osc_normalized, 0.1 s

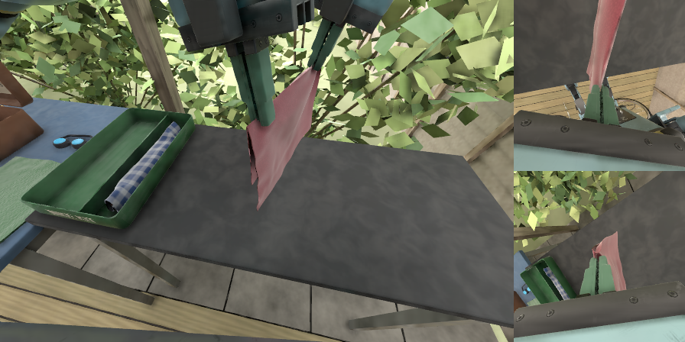R 586 -84 1101, 28 14 -95, -42 -87 -25, 2. L 413 7 1101, -12 -22 -97, -43 -86 25, 2. Base. Head 3 49. Camera 219 3 1220, 66 3 -75, 5 -100 0

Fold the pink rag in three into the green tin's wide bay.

[0.000, 0.000, 0.000, 0.000, 0.000, 0.000, 1.00, 0.000, 0.000, 0.000, 0.000, 0.000, 0.000, 0.97, 0.041, 0.102, 0.039, 0.000, 0.000]
